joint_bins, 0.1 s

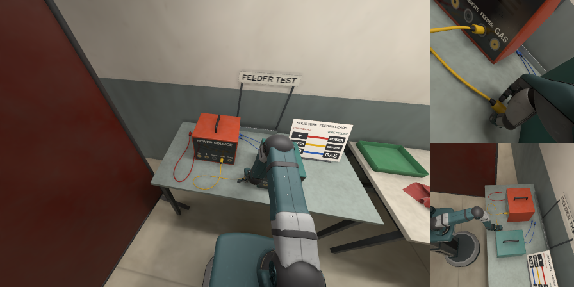R joints -7 68 105 -30 0, 576 75 817, 0 0 -100, 99 12 0, 19, tips 15 23 124, 15 71 126, 7 44 74. Torso joints 797. Base. Camera 18 189 1749, 67 13 -73, 19 -98 0

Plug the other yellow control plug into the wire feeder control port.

128 128 128 128 128 32 128 128 128 128 128 128 128 128 128 128 128 128 128
